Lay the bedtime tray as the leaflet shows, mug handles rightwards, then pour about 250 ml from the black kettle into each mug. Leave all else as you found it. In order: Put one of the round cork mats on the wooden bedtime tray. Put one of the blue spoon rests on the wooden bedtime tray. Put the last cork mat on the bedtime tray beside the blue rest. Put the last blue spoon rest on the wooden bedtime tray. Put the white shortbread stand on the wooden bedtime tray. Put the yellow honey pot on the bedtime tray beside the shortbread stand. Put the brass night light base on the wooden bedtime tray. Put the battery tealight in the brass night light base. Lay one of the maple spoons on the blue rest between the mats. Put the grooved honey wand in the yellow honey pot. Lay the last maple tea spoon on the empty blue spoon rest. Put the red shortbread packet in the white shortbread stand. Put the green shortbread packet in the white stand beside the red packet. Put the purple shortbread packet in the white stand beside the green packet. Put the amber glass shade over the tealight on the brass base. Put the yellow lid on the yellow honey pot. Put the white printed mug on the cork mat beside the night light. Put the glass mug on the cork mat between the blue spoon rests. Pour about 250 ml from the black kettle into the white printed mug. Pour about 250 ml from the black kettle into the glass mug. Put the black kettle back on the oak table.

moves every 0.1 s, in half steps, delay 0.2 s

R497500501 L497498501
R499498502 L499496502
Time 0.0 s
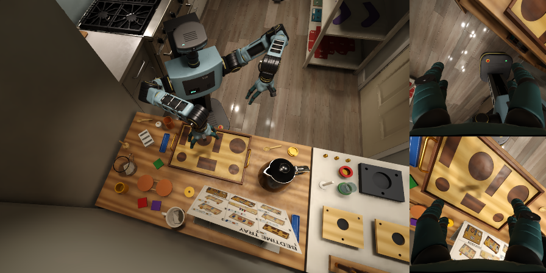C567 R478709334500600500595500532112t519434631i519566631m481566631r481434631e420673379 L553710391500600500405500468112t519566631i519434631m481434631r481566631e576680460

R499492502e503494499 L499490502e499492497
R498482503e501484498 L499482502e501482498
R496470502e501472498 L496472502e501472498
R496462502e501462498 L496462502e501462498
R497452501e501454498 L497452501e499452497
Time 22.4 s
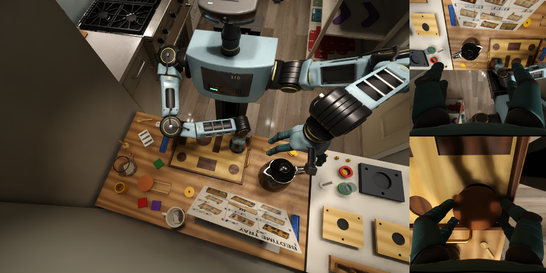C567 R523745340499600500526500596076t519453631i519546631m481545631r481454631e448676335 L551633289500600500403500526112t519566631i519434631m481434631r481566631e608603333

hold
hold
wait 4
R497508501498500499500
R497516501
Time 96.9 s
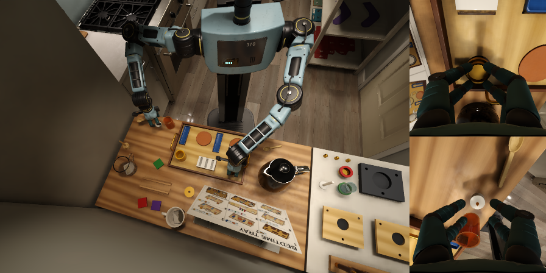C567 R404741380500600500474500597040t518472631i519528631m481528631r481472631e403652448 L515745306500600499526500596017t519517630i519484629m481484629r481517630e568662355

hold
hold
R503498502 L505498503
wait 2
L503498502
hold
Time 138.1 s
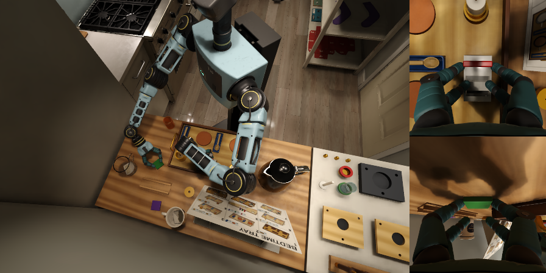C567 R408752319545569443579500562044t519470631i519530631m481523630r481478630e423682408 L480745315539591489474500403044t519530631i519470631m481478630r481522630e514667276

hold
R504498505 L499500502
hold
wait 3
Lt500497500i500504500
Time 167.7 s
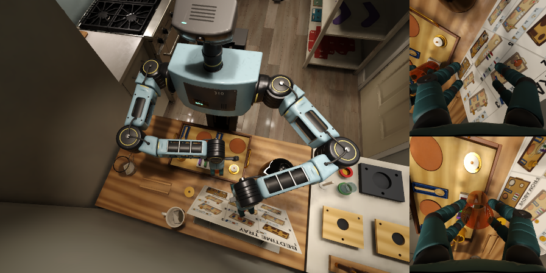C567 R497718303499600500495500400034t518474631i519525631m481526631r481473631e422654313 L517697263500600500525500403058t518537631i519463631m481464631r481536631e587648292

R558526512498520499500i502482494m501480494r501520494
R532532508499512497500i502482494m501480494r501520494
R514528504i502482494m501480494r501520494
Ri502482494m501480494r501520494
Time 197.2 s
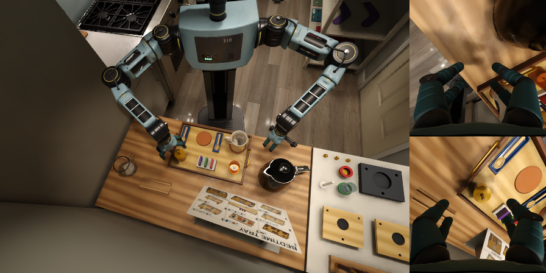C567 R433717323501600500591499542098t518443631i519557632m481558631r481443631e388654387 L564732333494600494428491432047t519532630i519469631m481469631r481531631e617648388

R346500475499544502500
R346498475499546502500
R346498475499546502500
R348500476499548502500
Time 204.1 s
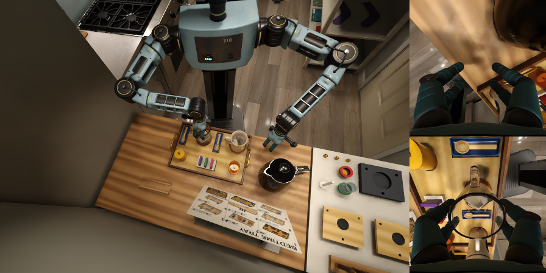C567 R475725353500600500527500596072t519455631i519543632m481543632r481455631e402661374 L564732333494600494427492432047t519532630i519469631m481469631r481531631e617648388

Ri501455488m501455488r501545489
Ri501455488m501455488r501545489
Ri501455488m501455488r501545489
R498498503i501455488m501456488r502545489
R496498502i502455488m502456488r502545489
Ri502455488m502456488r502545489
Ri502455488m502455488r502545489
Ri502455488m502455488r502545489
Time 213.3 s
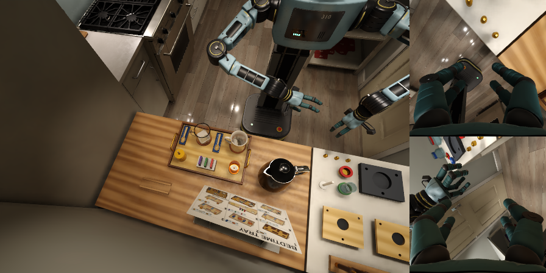C567 R606704364587545477466586538089t518447631i519552632m481552632r481448631e499666424 L645723344493600496413491451047t519532630i519469631m481469631r481531631e710645386

R455480390388530513500
R439492394394538526500e506522506
R424502402403544539500e509524505
R413510409415550551500e509524505
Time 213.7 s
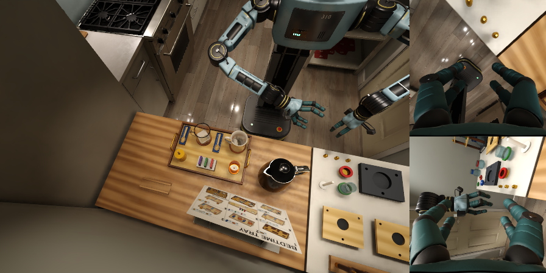C567 R601700345581522445464592483089t518447631i519552632m481552632r481448631e500669424 L645723344493600496413491451047t519532630i519469631m481469631r481531631e710645386

R404520419427552561500e506520506
R399526431440552566500e508520503
R400532445451550568500e508518503
R402534456462548568500e508516503
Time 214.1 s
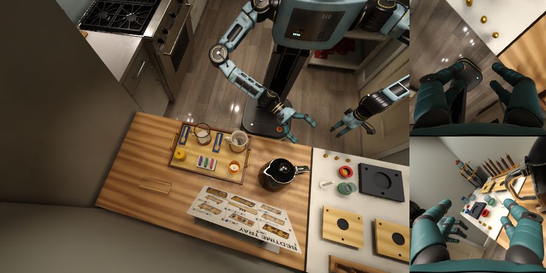C567 R588701332561513421436567462089t518447631i519552632m481552632r481448631e501672425 L645723344493600496413492451047t519532630i519469631m481469631r481531631e710645386

R410534468472544565500e508514503
R418532477481538561500e506512501
R427530485488534554500e506510501
R437526492493528545500e504510500
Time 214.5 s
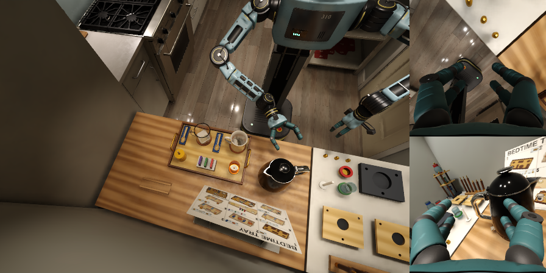C567 R573707324534512407409530471089t518447631i519552632m481552632r481448631e502674426 L645723344493600496413491451047t519532630i519469631m481469631r481531631e710645386

R453520497497520536500e504508500
R466514498499514525500
R481506500498508515500
hold
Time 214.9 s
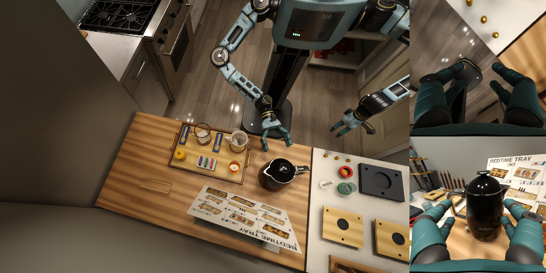C567 R562711322517514402401505484089t518447631i519552632m481552632r481448631e502676426 L645723344493600496413492451047t519532630i519469631m481469631r481531631e710645386

hold
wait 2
Rt500493499i500507499m500507499r500493499
Rt500479495i500522495m500521495r500479495
Rt500469489i500534487m500534487r500466487
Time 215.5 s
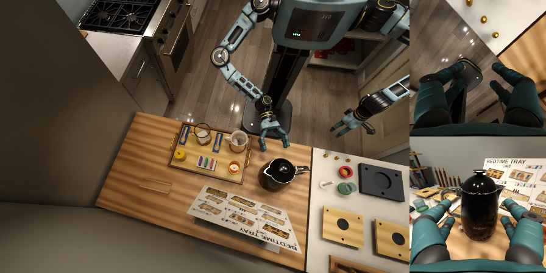C567 R561712322513514402401500486089t518447631i519552632m481552632r481448631e503676426 L645723344493600496413492451047t519532630i519469631m481469631r481531631e710645386

Rt500467483i500535482m500535482r500465482
Rm500525485
Rt500488491
hold
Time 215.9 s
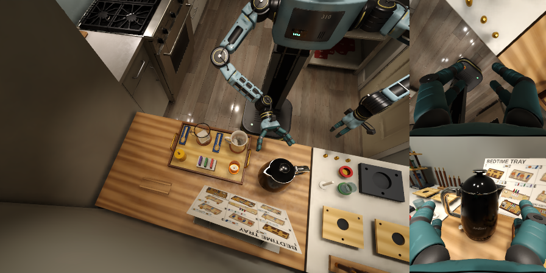C567 R561712322513514402401500486112t518417621i519582622m481581622r481418622e503676426 L645723344493600496413492451047t519532630i519469631m481469631r481531631e710645386

hold
hold
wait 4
R498518485t500505504i500495504m500494504r500505503
R497536467t500506504i500494504
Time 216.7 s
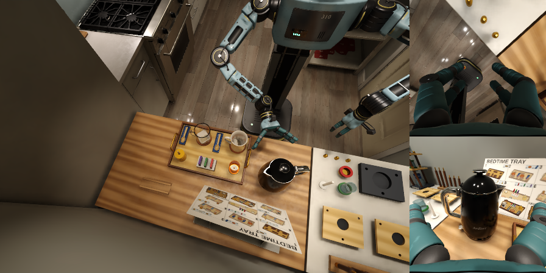C567 R561712322513514402401500486112t518406613i519593614m481595613r481409615e503676426 L645723344493600496413492451047t519532630i519469631m481469631r481531631e710645386

R500550443t500506504
R502550428m500496502
R507540417t500503502i500496503m500496503r500504503
R509526414t501500500i500499500m500499501r500499500
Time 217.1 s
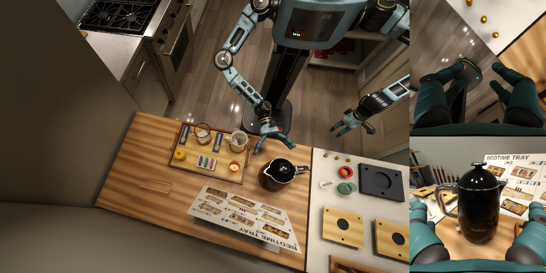C567 R561717315514513402401500486112t518413618i519587618m481588617r481414619e507679424 L645723344493600496413492451047t519532630i519469631m481469631r481531631e710645386

R509516421t500499500i500501500r500499499
R508510430t500499499i500501499
R507506443
R505506454503502499500t500505503i500494504m500495503r500506504
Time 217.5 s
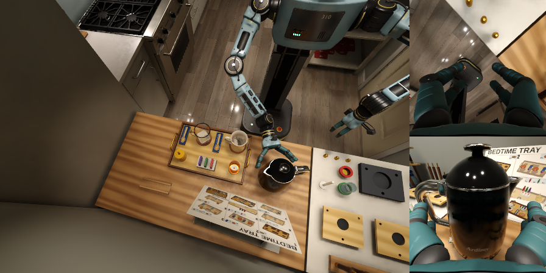C567 R562722301514513402401500486112t519413619i519586619m481586619r481414619e519681417 L645723344493600496413492451047t519532630i519469631m481469631r481531631e710645386

R502504471t500513508i500488508m500489507r500512508
R501502484t500512508i500488508m500489507r500512508
Rt500510507m500491506r500510506
Rt500513506i500486507m500497502r500502501
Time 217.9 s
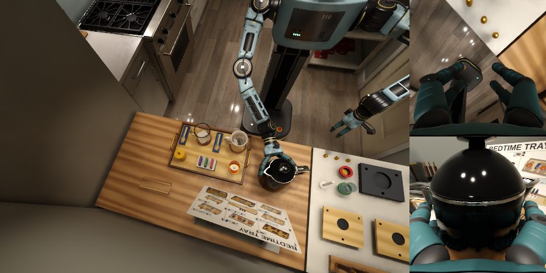C567 R563723294513514402401500487112t518421624i519580623m481581623r481421624e529681412 L645723344493600496413491451047t519532630i519469631m481469631r481531631e710645386

Rt500505502i500491504m500489505r500510505
R498498499t500516505i500474508m500470510r500529510
Rt500527506i500456508m500452510r500548510
Rt500531507i500451507m500449509r500554509
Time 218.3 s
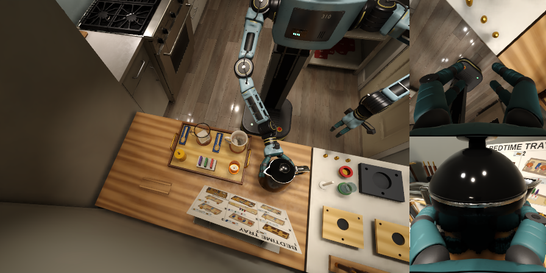C567 R563723294513515402401500487112t518428627i519574627m481577625r481423625e530681411 L645723345493600496413491451047t519532630i519469631m481469631r481531631e710645386

Ri500451506r500553508
Rr500551508
Rr500551508
hold
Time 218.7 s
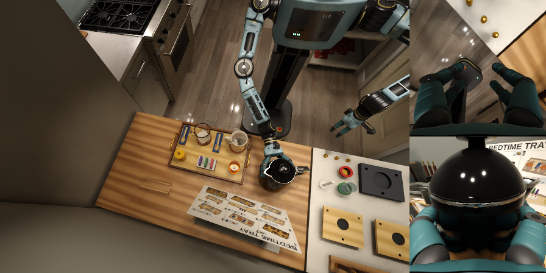C567 R563723293513515402401500487112t519431628i519571628m481574626r481426626e530681411 L645723345493600496413491451047t519532630i519469631m481469631r481531631e710645386

hold
R500484500
R500472500
R500460500497500501500
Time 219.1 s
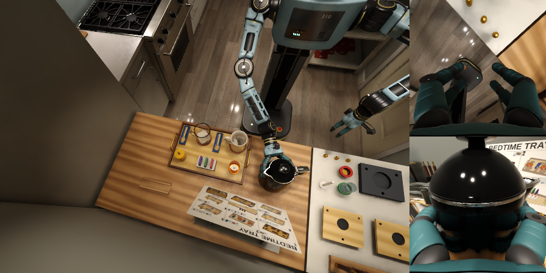C567 R563723293513515402401500487112t519431628i519571628m481573626r481426626e530681411 L645723345493600496413492451047t519532630i519469631m481469631r481531631e710645386

R501452503
R500456507t500529506i500451506m500450508
R500460512
hold
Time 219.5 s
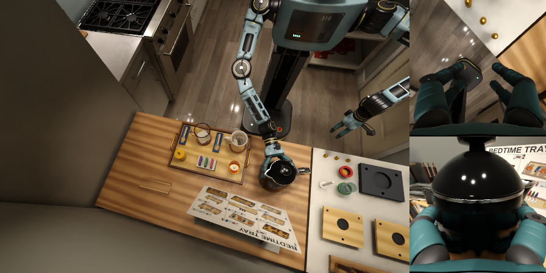C567 R563719292513514402401500487112t518432629i519570628m481573626r481426626e526680411 L645724344493600496413492451047t519532630i519469631m481469631r481531631e711645387

hold
hold
hold
hold
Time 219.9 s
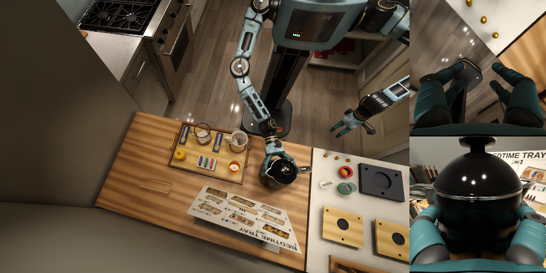C567 R563718293513514402401500487112t518433629i519569628m481573626r481426626e525679411 L645723344493600496413492451047t519532630i519469631m481469631r481531631e711645387

hold
hold
hold
hold
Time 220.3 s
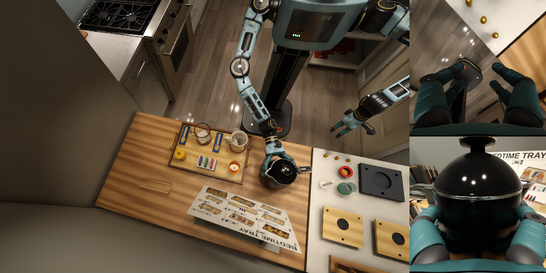C567 R563717293513514402401500487112t518433629i519569628m481573626r481426626e525679411 L645723344493600496413492451047t519532630i519469631m481469631r481531631e711645387

R495484511500506493500
R491476518500512488500
R488468528500520481500
R484464533500526477500
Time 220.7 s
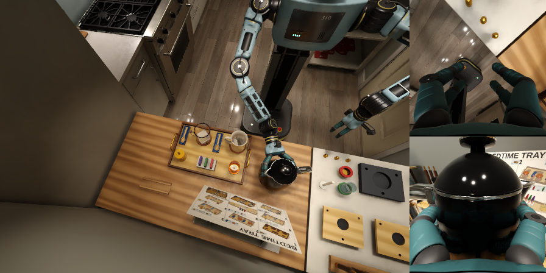C567 R563717293512514402401501488112t518433629i519569628m481573626r481426626e525679411 L645724344493600496413492451047t519532630i519469631m481469631r481531631e711645387

R482462541499532471500
R478464543499536467500
R475468548496538465500
R474472550494538464500
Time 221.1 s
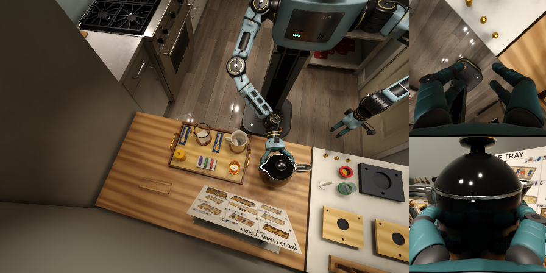C567 R559712299496513401402517506112t518433629i519569629m481574626r481426626e521680414 L645723344493600496413492451047t519532630i519469631m481469631r481531631e711645387

R473480551492540464500
R474484550490540463500
R475488548487540464500
R477490549484540464500
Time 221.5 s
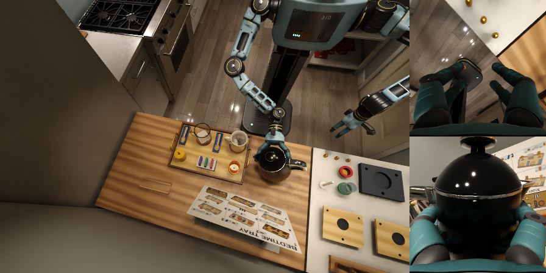C567 R554710306477513404410535527112t518433629i519569628m481574626r481427626e520684417 L645723344493600496413492451047t519532630i519469631m481469631r481531631e711645387

R474490550482540465500
R473490551482540465500
R476490551479540466500
R479490546478538467500
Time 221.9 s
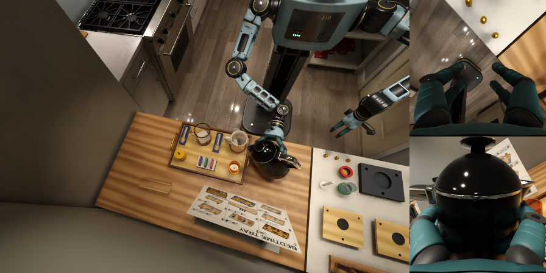C567 R549710313458512410426553542112t518434629i519569628m481574626r481427626e523688420 L645723344493600496413492451047t519532630i519469631m481469631r481531631e711645387

R481490538477534472500
R484492533478530475500
R489490526482524480500
R494492522486516484500
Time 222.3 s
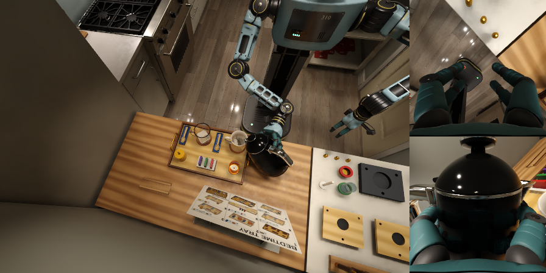C567 R545710320442510419444567549112t518434629i519569628m481575625r481428627e527692421 L645723344493600496413492451047t519532630i519469631m481469631r481531631e711645387

R498490515490510489500
R498490511
hold
R499490506493500493500
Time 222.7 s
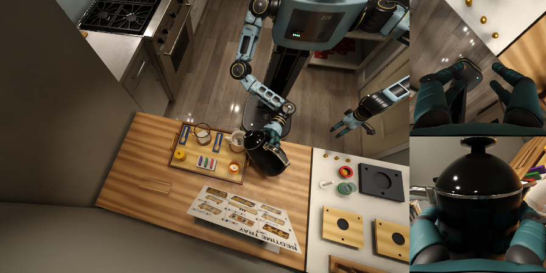C567 R544710322436510423451571550112t518434629i519570628m481575625r481428627e529693421 L645723344493600496413492451047t519532630i519469631m481469631r481531631e711645387

hold
R501490506493500493500
hold
R501490506
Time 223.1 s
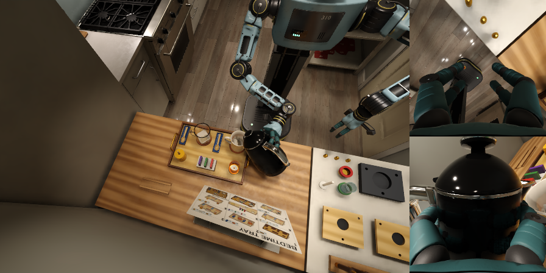C567 R544710322436510423452572550112t518434629i519570628m481575625r481428627e529693421 L645723344493600496413492451047t519532630i519469631m481469631r481531631e711645387

hold
hold
hold
hold
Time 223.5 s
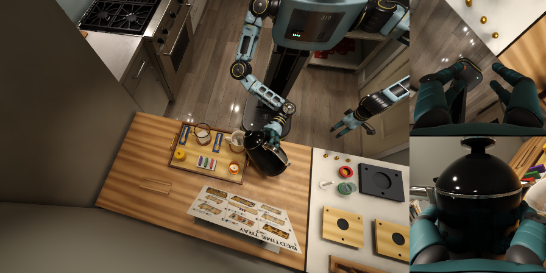C567 R544710322436510424452572549112t518434629i519570628m481575625r481428627e529693421 L645723344493600496413492451047t519532630i519469631m481469631r481531631e711645387

hold
hold
hold
hold
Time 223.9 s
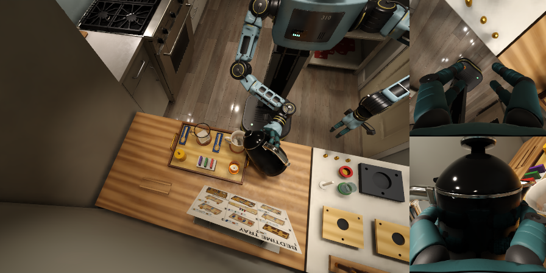C567 R544710322436510424452572549112t518434629i519570628m481575625r481428627e529693421 L645723344493600496413492451047t519532630i519469631m481469631r481531631e711645387

hold
hold
hold
hold
